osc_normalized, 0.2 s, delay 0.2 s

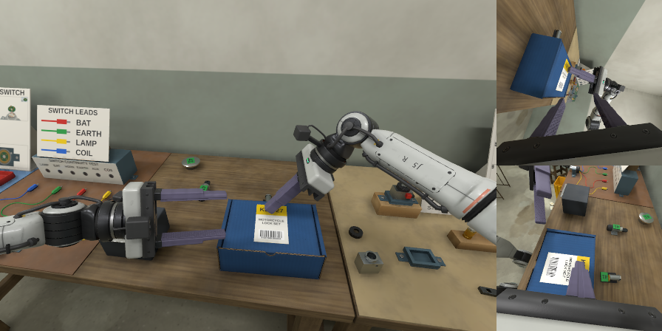R 573 17 926, -3 58 -81, 100 5 -1, 0. L 469 116 989, 35 -93 -14, 39 1 92, 70. Base. Camera 158 13 1322, 82 12 -56, 15 -99 0

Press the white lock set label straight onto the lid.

[0.001, 0.001, 0.007, 0.000, 0.000, 0.000, 1.00, 0.001, 0.121, 0.060, 0.062, 0.068, -0.041, -0.10, 0.000, 0.000, 0.000]
